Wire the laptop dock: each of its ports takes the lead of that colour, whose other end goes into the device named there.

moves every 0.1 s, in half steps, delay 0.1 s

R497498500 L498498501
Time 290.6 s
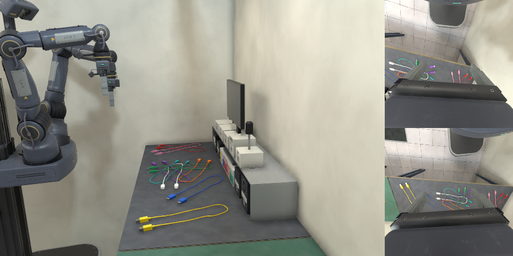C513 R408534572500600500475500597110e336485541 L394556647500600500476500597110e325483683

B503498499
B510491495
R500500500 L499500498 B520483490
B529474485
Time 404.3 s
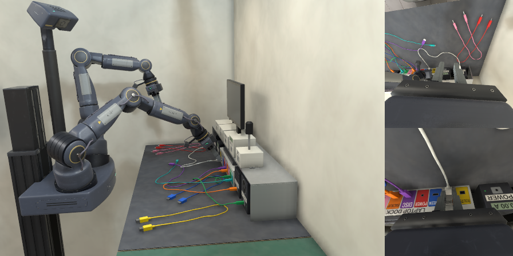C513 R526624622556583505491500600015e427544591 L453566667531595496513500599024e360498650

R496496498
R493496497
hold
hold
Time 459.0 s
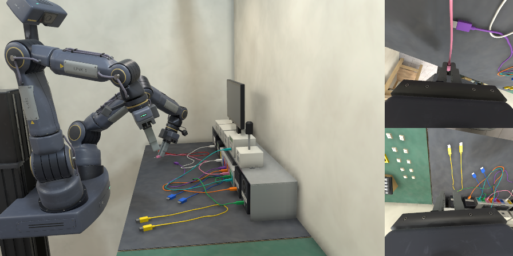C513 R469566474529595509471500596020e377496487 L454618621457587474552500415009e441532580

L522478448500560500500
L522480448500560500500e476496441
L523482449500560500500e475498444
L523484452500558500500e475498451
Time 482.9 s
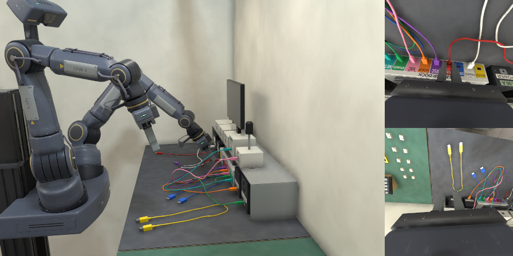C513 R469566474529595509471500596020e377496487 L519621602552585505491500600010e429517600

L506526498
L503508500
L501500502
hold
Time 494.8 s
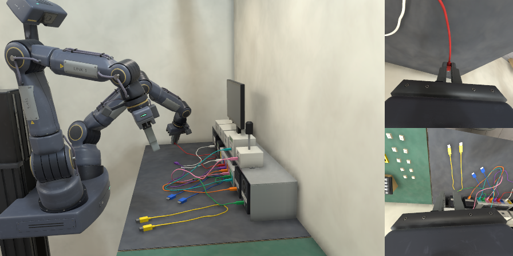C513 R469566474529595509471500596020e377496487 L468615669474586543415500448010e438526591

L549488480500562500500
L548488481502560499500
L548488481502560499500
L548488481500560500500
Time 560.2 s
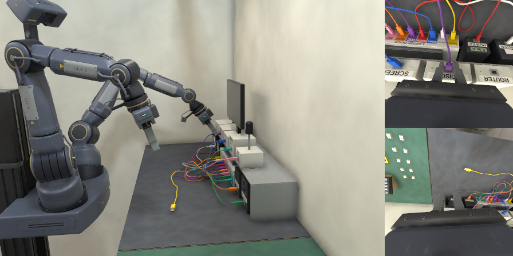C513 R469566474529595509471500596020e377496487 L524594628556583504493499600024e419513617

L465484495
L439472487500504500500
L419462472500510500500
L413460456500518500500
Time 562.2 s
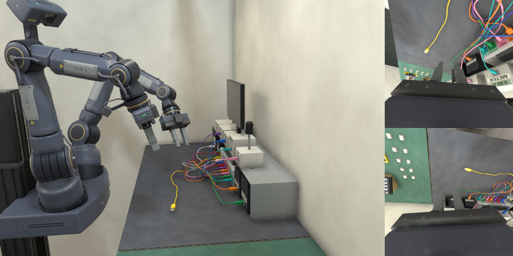C513 R469566474529595509471500596020e377496487 L485588549525586455588500548028e407506614

L485544403500542500500
L484546411500540500500
L481552411500538500500
L478558417500534500500
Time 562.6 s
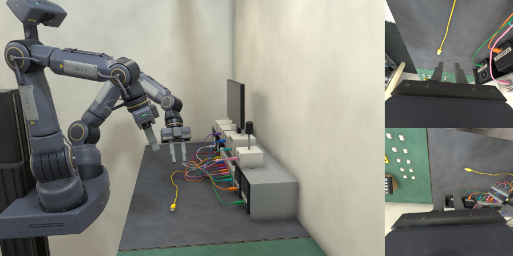C513 R469566474529595509471500596020e377496487 L482598529510586450598500520028e422512607

L476566421502532499500
L479570429502528499500
L484566443500520500500
L488558459500510500500
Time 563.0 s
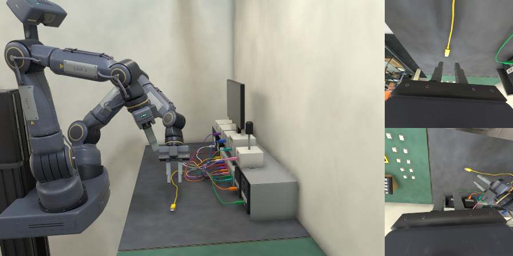C513 R469566474529595509471500596020e377496487 L478612513499587450600500498028e434522597

L492548474500504500500
L495532489
L496514498
hold
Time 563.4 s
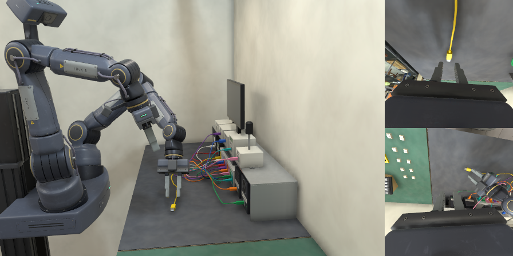C513 R469566474529595509471500596020e377496487 L476621508497587450600500494028e440528591

L498498501
hold
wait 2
L498508501500502500500
L498520501
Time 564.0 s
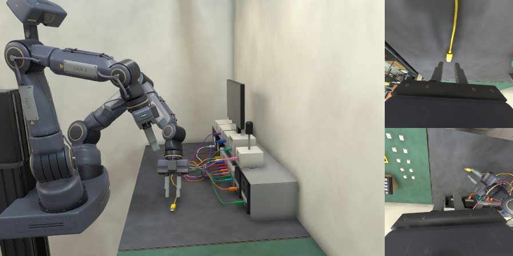C513 R469566474529595509471500596020e377496487 L476621508497587450600500495028e440528591

L500530503500504500500
L500530503499504498500
L498526501
L496520501
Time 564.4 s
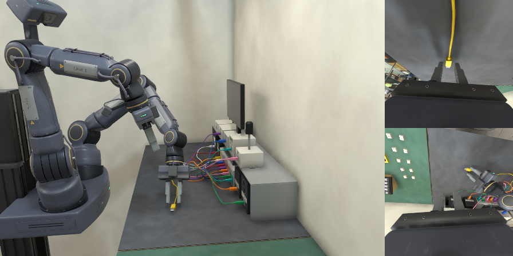C513 R469566474529595509471500596020e377496487 L477628508496587450600500492028e442532591

L498514501
L498510501
L498506501
hold
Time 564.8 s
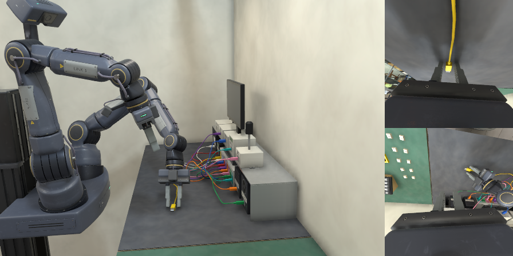C513 R469566474529595509471500596020e377496487 L476631508496586450600500492028e444534591

hold
L498500501500500500472
hold
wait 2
L497500502
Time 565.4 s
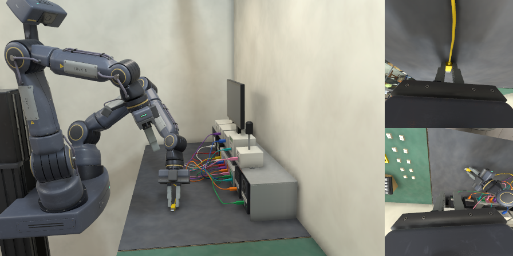C513 R469566474529595509471500596020e377496487 L477631508496586450600500492014e444534591

hold
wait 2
L499476508e488484501
L498454518
L503434542500494500500
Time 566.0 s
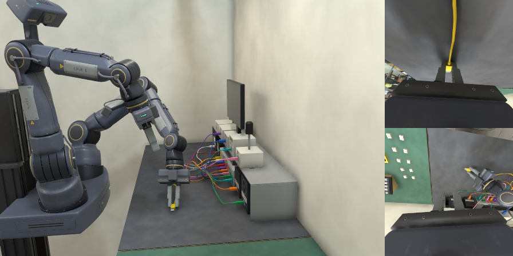C513 R469566474529595509471500596020e377496487 L476631508496586450600500492014e443533591

L507432569500486500500
L512436590500478500500
L511450595500474500500
L512460600500468500500
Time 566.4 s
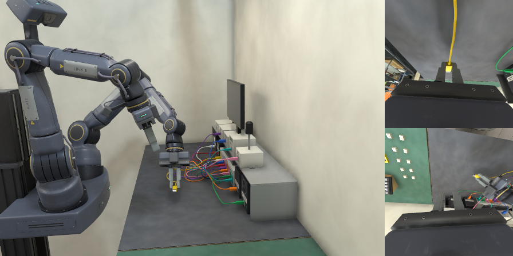C513 R469566474529595509471500596020e377496487 L478616521501587450600500501014e435523601

L513466601498466501500
L514470603498466501500
L514476603500464500500
L514478603500462500500
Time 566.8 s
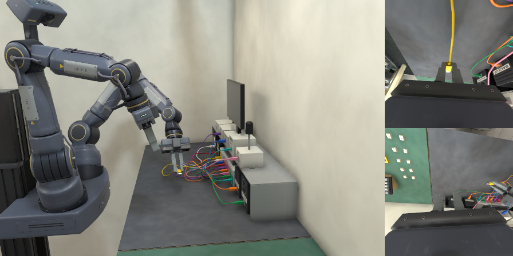C513 R469566474529595509471500596020e377496487 L481609540511586450598500522014e423515613

L514480603500460500500
L514482603500460500500
L513484606500460500500
L512486604500460500500
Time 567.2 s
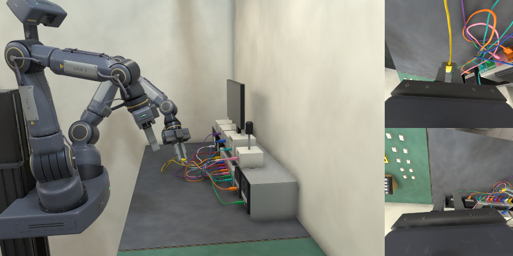C513 R469566474529595509471500596020e377496487 L484605561524586455588500548014e412510620

L513486606500458500500
L514486603502458499500
L512486604502458499500
L513488606500458500500
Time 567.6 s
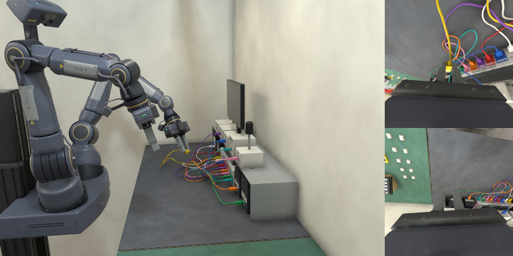C513 R469566474529595509471500596020e377496487 L487602583536586464570501571014e403507624

L516488606500460500500
L517488608500460500500
L517486608502460499500
L518486605502462499500
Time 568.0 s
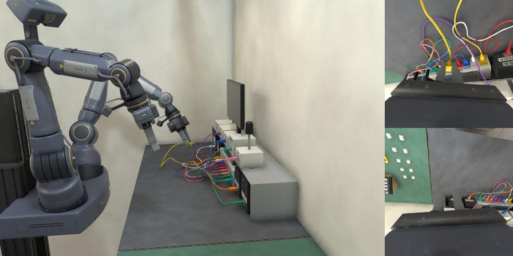C513 R469566474529595509471500596020e377496487 L491600608546586478542501591014e398506625

L521486605500462497500
L522488604499464498500
L526488606500466500500
L531488606500468500500
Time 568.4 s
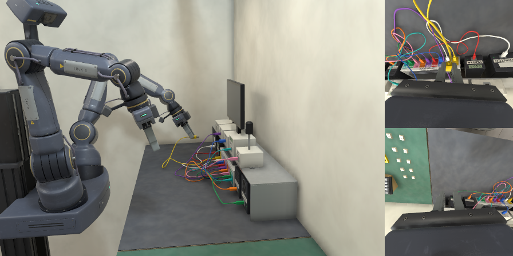C513 R469566474529595509471500596020e377496487 L496597630551585491516501599014e399507626

L534488601502472499500
L541488589502478499500
L548490574502484499500
L547492550
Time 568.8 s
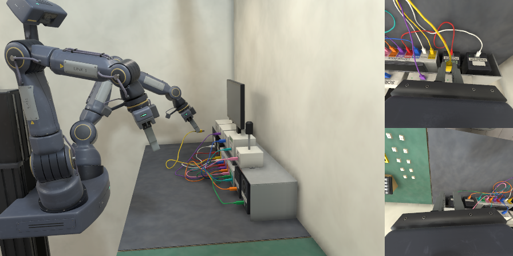C513 R469566474529595509471500596020e377496487 L503595652552585502496500600014e406510628

L541496527
L531496510
L521498502
L512496499
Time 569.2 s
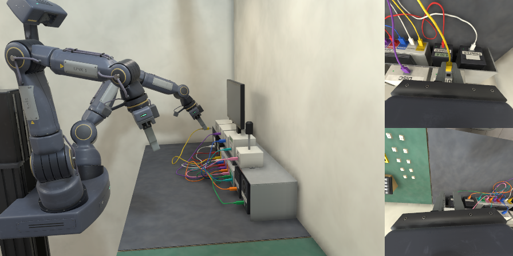C513 R469566474529595509471500596020e377496487 L511594659552585504493500600014e414516630

L509498499
L506498498
L504498499
hold
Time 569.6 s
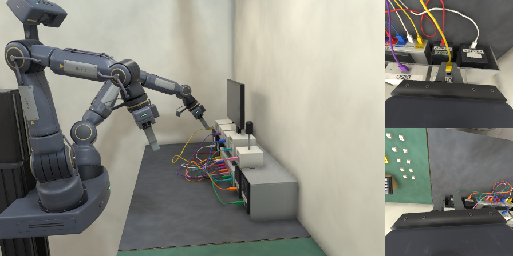C513 R469566474529595509471500596020e377496487 L515594659552585504493500600014e415517630

hold
hold
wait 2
L508498504501498502500
L515500507
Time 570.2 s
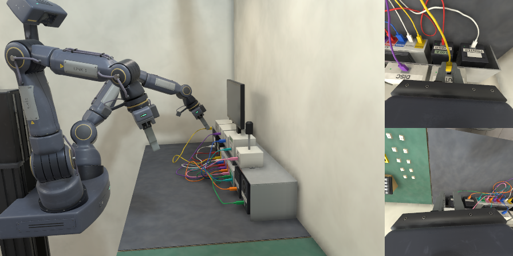C513 R469566474529595509471500596020e377496487 L515594659552585504493500600014e416517630

L518500505
L515498504
L516496501500500500500
L514498500
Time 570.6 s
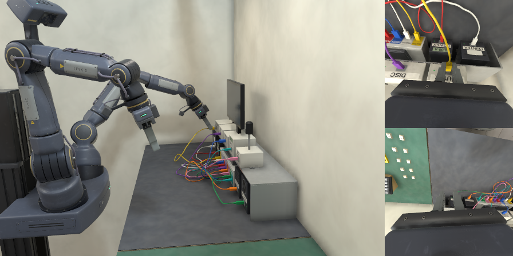C513 R469566474529595509471500596020e377496487 L519594661551586504492500600014e419519630

L514498500
L517498500
L517498500
L520500501
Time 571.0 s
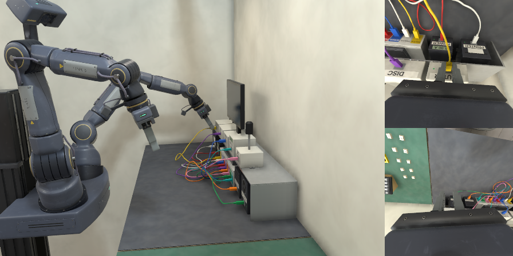C513 R469566474529595509471500596020e377496487 L521594661550586504492500600014e422521630

hold
L514500500
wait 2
L520500501
L523500501
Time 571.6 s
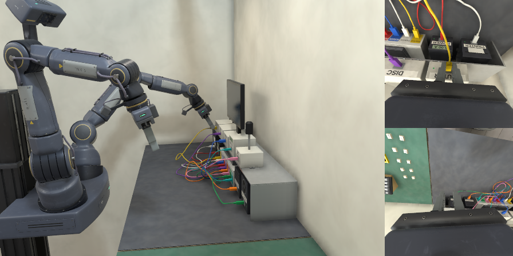C513 R468566474530595509471500596020e377496487 L522594661550587504492500600014e423522630

hold
hold
L510500500
L497500500
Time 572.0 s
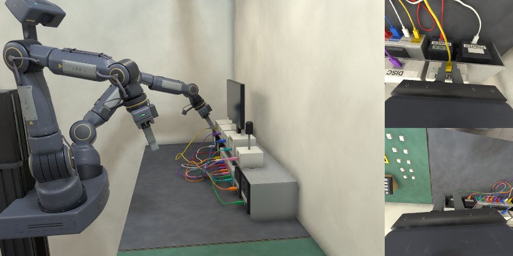C513 R468566474530595509471500596020e377496487 L522594661549587504492500600014e424523630

L496498498
L496498498
L498498497
hold
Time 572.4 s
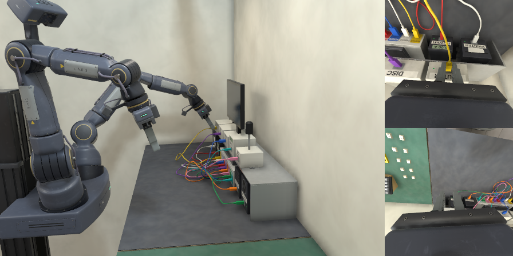C513 R469566474529595509471500596020e377496487 L522594661551586505492499600014e422521630

L498498497500500500510
L498498497500500500509
hold
L496498498
L493496500
